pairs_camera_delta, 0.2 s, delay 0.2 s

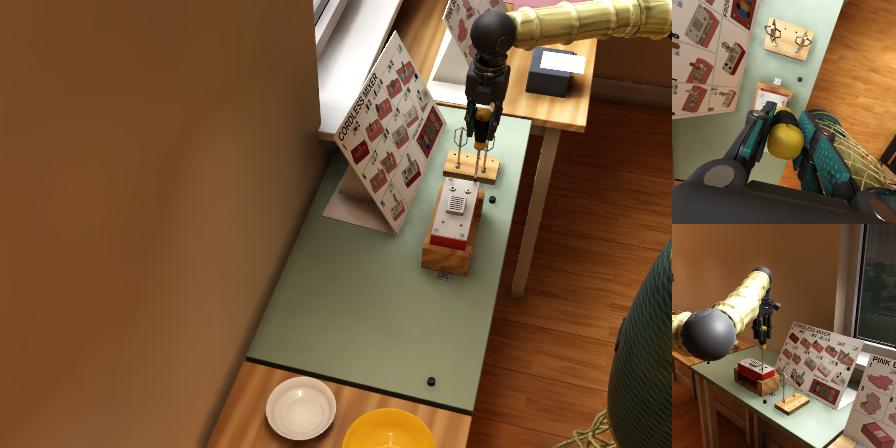R 312 -211 1675, 5 67 74, 95 20 -24, 31. Base. Camera 1393, -4 -67 -74

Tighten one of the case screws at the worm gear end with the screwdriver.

position x=-3 y=+0 z=+0 rotation rx=-1.9 ry=-31.9 rz=-35.3 grip=-9 | base forward=+0 left=+0 turn_left=+0.0
